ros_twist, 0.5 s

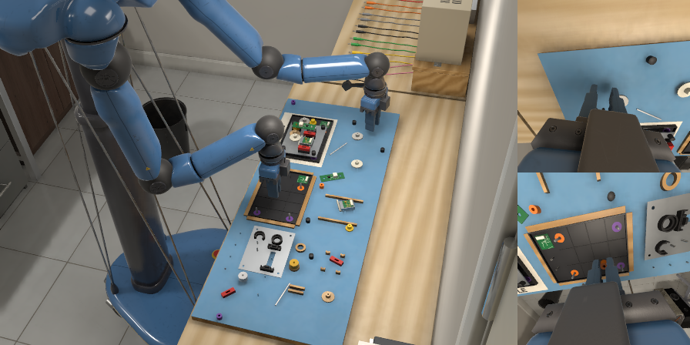R 394 -43 86, 1 0 -100, 1 -100 0, 12. L 599 343 52, 0 0 -100, -26 -97 0, 25. Base. Camera 821 -1246 1400, -26 67 -70, 95 30 -7

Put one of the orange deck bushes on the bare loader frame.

right_twist: {linear: {x: -0.080, y: 0.160, z: -0.028}, angular: {x: 0.00, y: 0.00, z: 0.00}}
right_gripper: {position: 0.008}
left_twist: {linear: {x: 0.000, y: 0.000, z: 0.000}, angular: {x: 0.00, y: 0.00, z: 0.00}}
left_gripper: {position: 0.025}
cmd_vel: {linear: {x: 0.000, y: 0.000}, angular: {z: 0.000}}
